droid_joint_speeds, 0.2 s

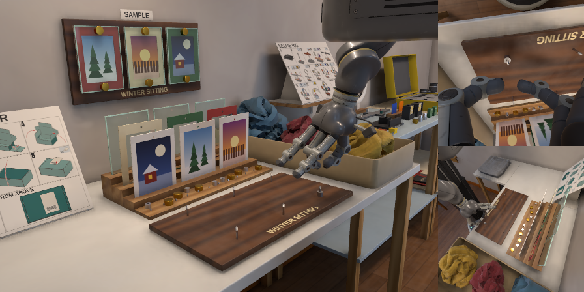R joints 107 73 35 136 -150 34 -23, 262 -258 98, 27 0 -96, 41 91 11, 19, tips 0 -23 158, 30 124 158, 0 20 160, -30 123 159. Torso joints 985. Camera 16 666 401, 50 -83 -25, -86 -51 -3

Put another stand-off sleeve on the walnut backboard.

[-0.17, -0.40, 0.06, 0.13, 0.50, -0.15, -0.06, 0.87, 0.000, 0.000, 0.000, 0.000, 0.000, 0.000, 0.000, 0.000, 0.000, 0.000, 0.000, 0.000, -0.001]
